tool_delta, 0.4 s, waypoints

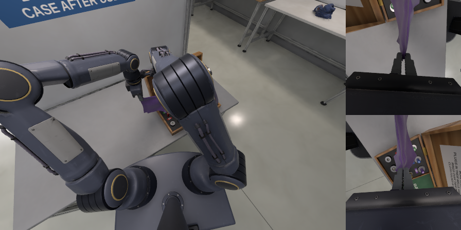R -49 518 433, 1 100 0, -20 1 98, 2. L -171 520 408, 1 100 -1, 21 -1 -98, 7. Base. Head -9 60. Camera 780, 0 87 50, 100 0 0

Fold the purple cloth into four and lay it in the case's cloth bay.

R498500500499500500498 L502500500500502500498 B542433401 E500500
